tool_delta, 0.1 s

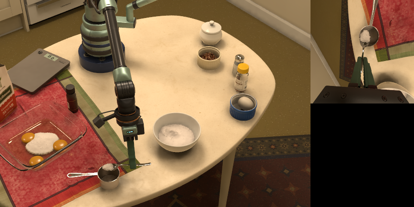R -71 1108 953, 6 96 -26, -15 27 95, 6. Camera 1190, 0 68 74, 100 1 0

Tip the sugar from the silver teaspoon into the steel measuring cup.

R501497502516499506495
